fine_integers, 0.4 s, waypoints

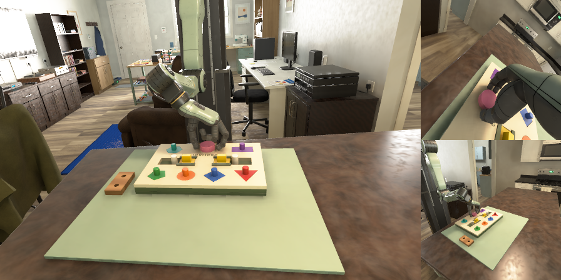R 464 82 64, 0 0 -100, -5 100 0, 57, tips 19 18 149, 30 95 150, 8 94 150, -14 49 80. Base. Camera 1224 211 426, -90 -14 -41, -12 99 -7
46351,8177,6415,711,-31369,31,5732,1915,1802,14913,3034,9460,15047,817,9428,15016,-1362,4871,7954,0,0,0

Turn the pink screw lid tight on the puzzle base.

46295,8083,6417,461,-31375,31,4403,1922,2460,14916,3033,8585,15050,815,8593,15015,-1364,4870,7965,-4,0,3
